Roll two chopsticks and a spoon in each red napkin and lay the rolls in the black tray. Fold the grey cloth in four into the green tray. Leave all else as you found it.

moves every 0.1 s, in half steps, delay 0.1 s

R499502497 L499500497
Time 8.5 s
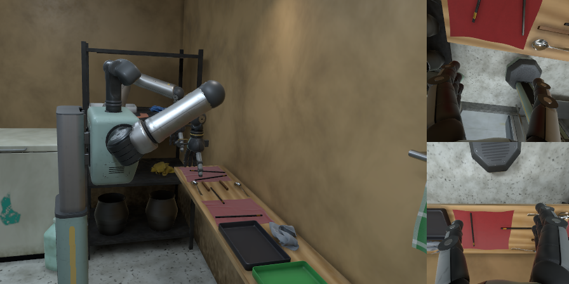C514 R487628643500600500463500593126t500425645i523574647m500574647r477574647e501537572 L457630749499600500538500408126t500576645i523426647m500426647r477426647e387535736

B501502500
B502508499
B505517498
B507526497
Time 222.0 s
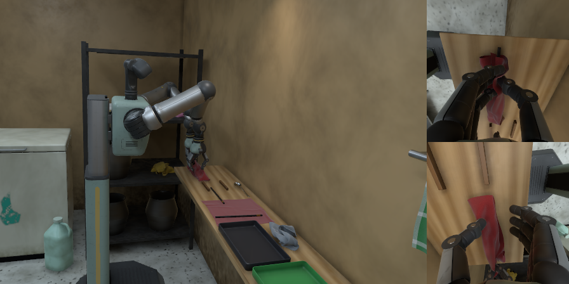C514 R486657742500600500404500473043t500469645i523530647m500530647r477530647e493544679 L478661788513599505595486527000t500507646i523503644m500490649r477502644e431560840

R495500491
hold
hold
hold
hold
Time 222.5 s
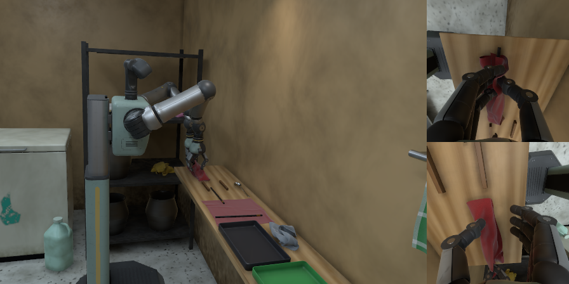C514 R486657741500600500404500473044t500468645i523530647m500530647r477530647e493543678 L478661788513599505595486527000t500507646i523503644m500490649r477502644e431560840

hold
hold
hold
hold
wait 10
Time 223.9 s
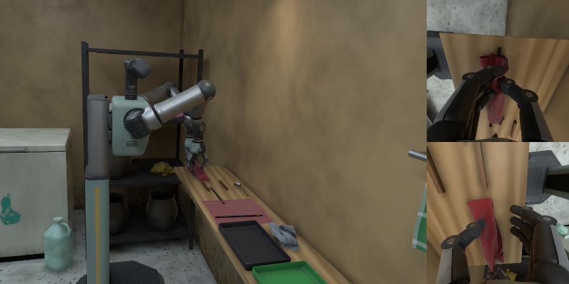C514 R486657741500600500404500473044t500468645i523530647m500530647r477530647e493543678 L478661788513599505595486527000t500507646i523503644m500490649r477502644e431560840

hold
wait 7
R497502501 L514496502498500504500
R496504500 L531492508496500509500
R496504500 L540494510497500512500e518490484
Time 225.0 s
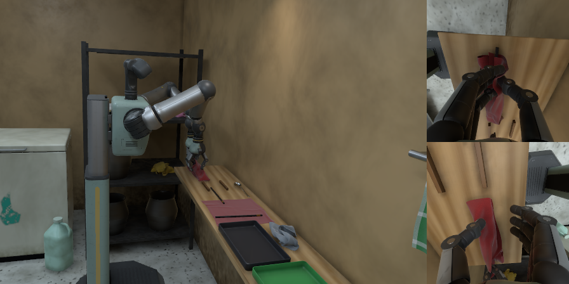C514 R485657741500600500404500473044t500468645i523530647m500530647r477530647e493543678 L480661789511599504595488527000t500507646i523503644m500490649r477502645e431560840

R496504500 L542498509498500510500
R494504499 L545506508498500508500
R493506501 L542514509498500508500
L538518509497500505500
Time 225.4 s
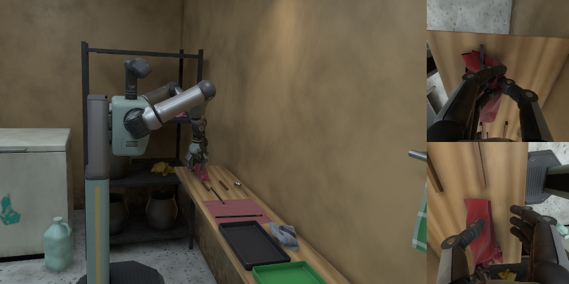C514 R485658741500600500404500473044t500468645i523530647m500530647r477530647e493544679 L490661791503600501596496528000t500507646i523503644m500490649r477502645e436559836

R496504500 L530518507498500504500
L516512503
L503504499500500500500
L498500499
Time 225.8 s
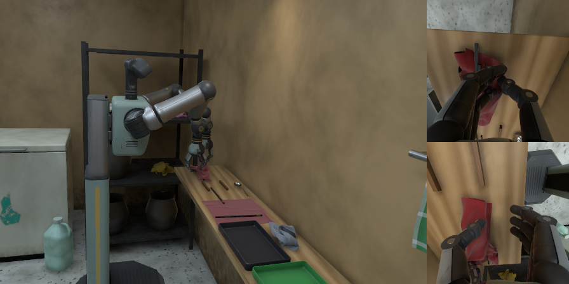C514 R484658742500600500404500473044t500468645i523530647m500530647r477530647e493544680 L495664792500600500596500528000t500507646i523503644m500490649r477502645e441562833

hold
hold
hold
hold
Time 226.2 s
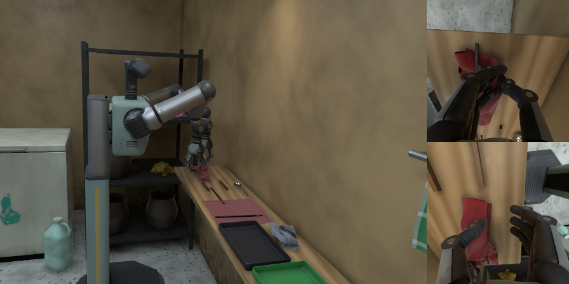C514 R484658741500600500404500473044t500468645i523530647m500530647r477530647e493544680 L495664792501600500596500528000t500507646i523503644m500490649r477502645e441562833

hold
hold
hold
hold
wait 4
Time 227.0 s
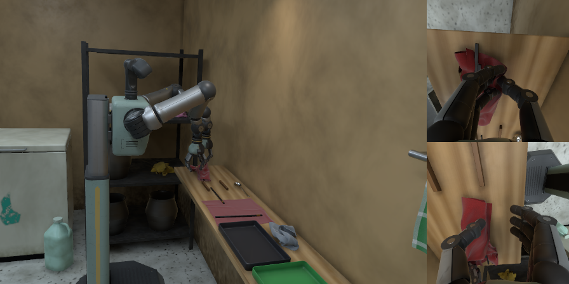C514 R484658741500600500404500473044t500468645i523530647m500530647r477530647e493544680 L495664792501600500596500528000t500507646i523503644m500490649r477502645e441562833

hold
hold
hold
hold
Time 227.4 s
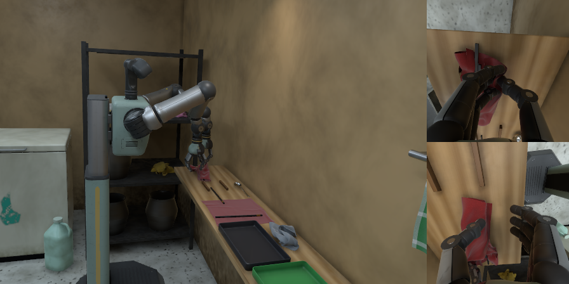C514 R484658741500600500404500473044t500468645i523530647m500530647r477530647e493544680 L495664792501600500596500528000t500507646i523503644m500490649r477502645e441562833

hold
hold
hold
hold
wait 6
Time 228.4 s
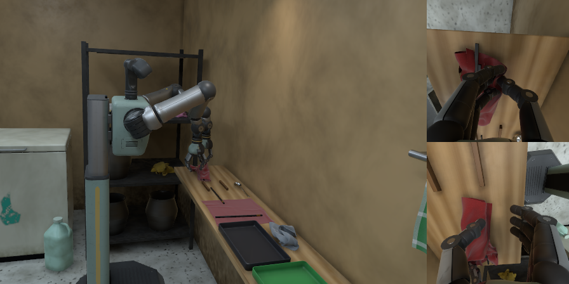C514 R484658742500600500404500473044t500468645i523530647m500530647r477530647e493544680 L495664792501600500596500528000t500507646i523503644m500490649r477502645e441562833

hold
hold
hold
R515512510500506504500t500501500i500499500m500499500r500499500
R533524520499514506500t500502500i500498500m500497500r500498500
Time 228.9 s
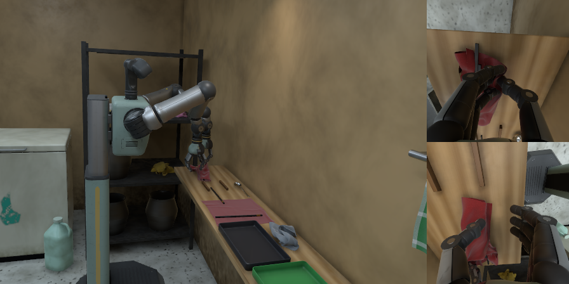C514 R484658742500600500404500473044t500468645i523530647m500530647r477530647e493544680 L495664792501600500596500528000t500507646i523503644m500490649r477502645e441562833

R539532521497516507500m500498500
R537534520497514507500t500506499i500497499m500497499r500497499
R526532515497510505500t500502500i500498500m500499500r500498500
R515530505498506504500t500503500i500498500m500497500r500498500
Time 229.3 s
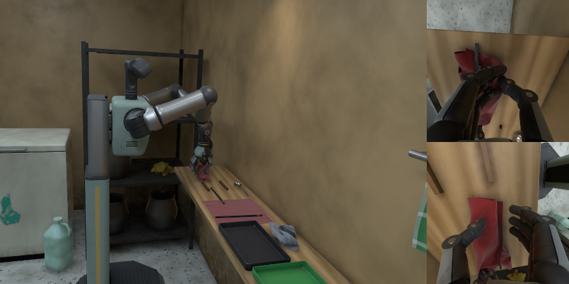C514 R492664746494600498402494483039t500470645i523528647m500528647r477528647e495551683 L495664792500600500596500528000t500507646i523503644m500490649r477502645e441562833

R509526500t500501500i500499500m500499500r500499500
R505522498i500499500r500499500
R501514498500500500500
hold
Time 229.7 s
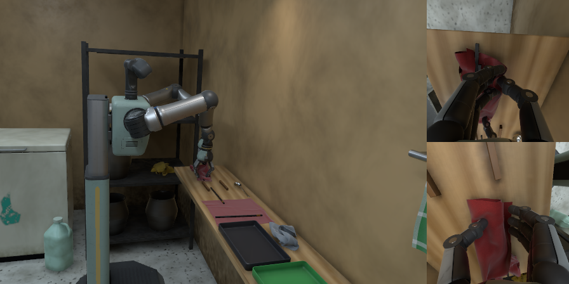C514 R495670747492600497401492486035t500473645i523527646m500526647r477527646e497556686 L495664792501600500596499528000t500507646i523503644m500490649r477502645e441562833

hold
hold
hold
hold
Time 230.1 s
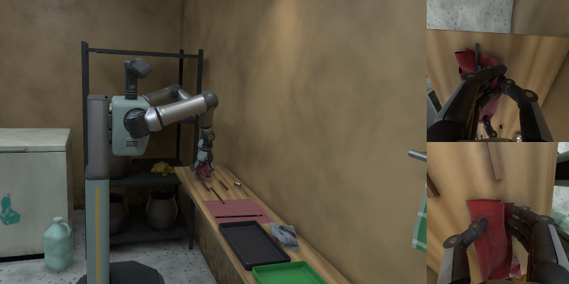C514 R495671747492600497401492486035t500473645i523526646m500526647r477526646e497557686 L495664792501600500596500528000t500507646i523503644m500490649r477502645e441562833

hold
hold
R501500498t500502500i500498500m500498500r500498500
R503500499i500499500m500499500r500499500
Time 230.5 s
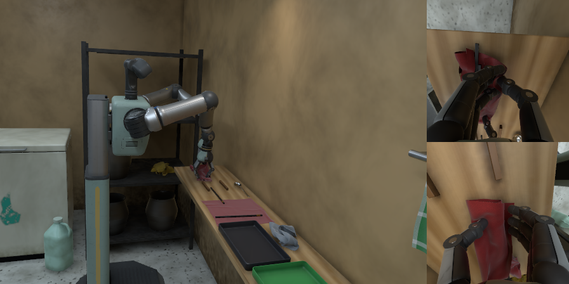C514 R495670747492600497401492486035t500473645i523526646m500526647r477526646e497556686 L495664792501600500596500528000t500507646i523503644m500490649r477502645e441562833

R503502499t500506498i500497499m500496499r500497499
R503502499t500510497i500495499m500494499r500495499
R505500498t500510497i500495499r500495499
R507500499i500495499m500496499r500495499
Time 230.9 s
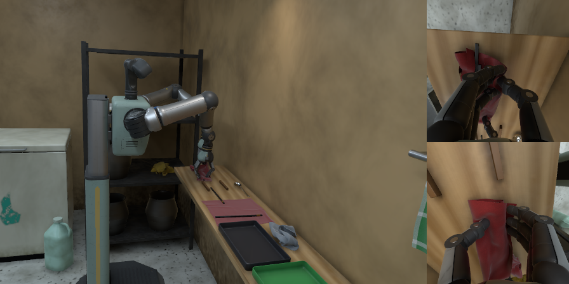C514 R496670747492600497401492486027t500478643i523523646m500522646r477523646e497557686 L495664792501600500596500528000t500507646i523503644m500490649r477502645e441562833

R506502501t500506499i500496499m500496499r500496499
R504502500i500496500r500496500
R504500500m500497500
R505500498t500503500i500497500m500497500r500497500
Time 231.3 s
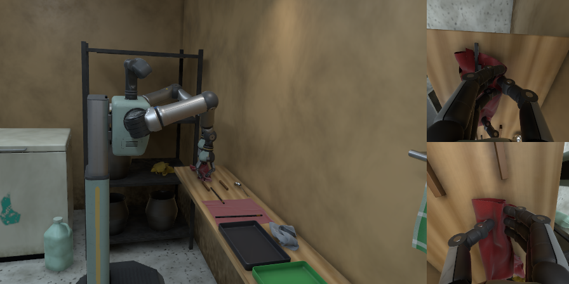C514 R497670748492600497401492486013t500486642i523518645m500517645r477518645e497557686 L495664792501600500596500528000t500507646i523503644m500490649r477502644e441562833

R505502498t500503500i500497500m500497500r500497500e496494503
R504502500t500503500i500497500m500497500r500497500
Rt500503500i500497500m500497500r500497500
R501500498t500503500i500497500m500497500r500496500
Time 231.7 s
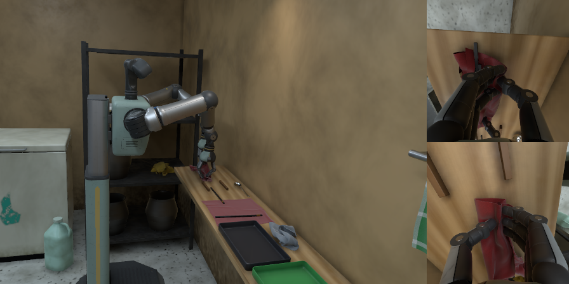C514 R499670748492600497401492486008t500489642i523515645m500514645r477515645e496556687 L495664792501600500596500528000t500507646i523503644m500490649r477502644e441562833

Rt500503500m500497500
R501502498t500503499i500497499r500496499
Rt500503499m500497499
Ri500497499r500497499
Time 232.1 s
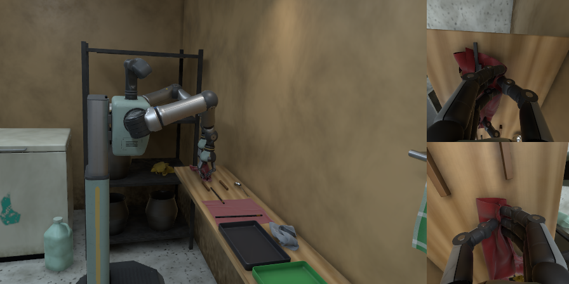C514 R499670748492600497401492486002t500492641i523511645m500511645r477512645e496556687 L495664792501600500596500528000t500507646i523503644m500490649r477502644e441562833

Rt500502500i500498500
R499500497t500502500m500498500
R501496498r500498500
R508488502501498498500t500502500i500499500m500497500
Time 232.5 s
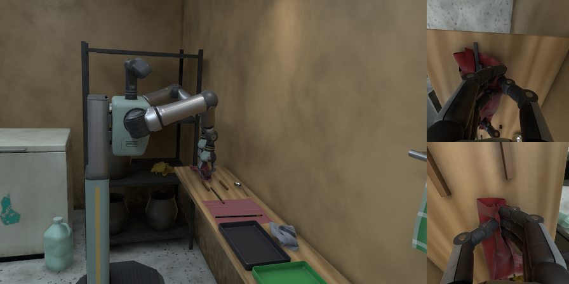C514 R499670748492600497401492486000t500493641i523509645m500510645r477510645e496556687 L495664792501600500596500528000t500507646i523503644m500490649r477502644e441562833

R513480502502496496500t500503499i500498500r500498500
R513478502502496496500m500496499r500498500
R513480502502496496500
R509486500t500504499i500499500
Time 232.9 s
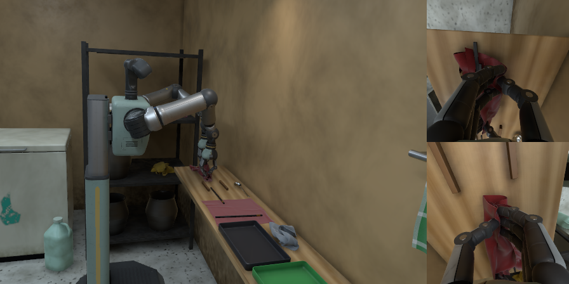C514 R502666748494600498402494484000t500493642i523508645m500510646r477508645e496553686 L495664792501600500596500528000t500507646i523503644m500490649r477502644e441562833

Rr500499500
Ri500499500m500495499r500499500
Rr500498500
Ri500499500
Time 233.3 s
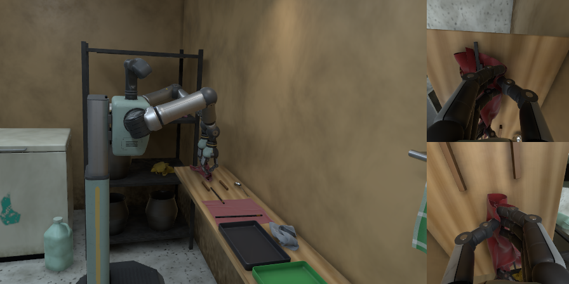C514 R503664748495600498402495483000t500494642i523507645m500511646r477507645e495552685 L495664792501600500596500528000t500507646i523503644m500490649r477502644e441562833

Rt500505498i500499500m500494498
hold
Ri500499500
Ri500499500r500499500
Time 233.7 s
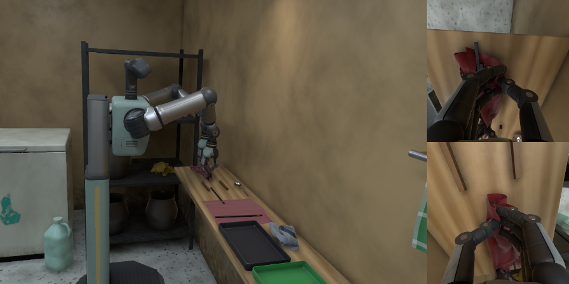C514 R503664748495600498402495483000t500494642i523506645m500511646r477506645e495552686 L495664792501600500596500528000t500507646i523503644m500490649r477502644e441562833

hold
Ri500499500
Rm500493498
hold
R504502500501498498500 L503502499
R514502504503496495500t500506498 L510504502
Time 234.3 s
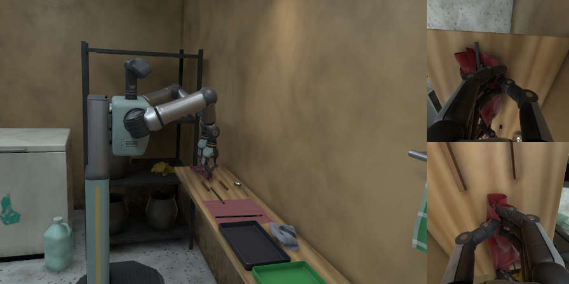C514 R503664748495600498402495482000t500493643i523505645m500510647r477505645e495552686 L495664792501600500596499528000t500507646i523503644m500490649r477502644e441562833

R523504508503492493500 L517508506
R528506511503492495500i500499500r500499500 L522512506
R528508511502492496500 L522514506
R526512510502492496500t500506497m500492497r500498499 L518516504
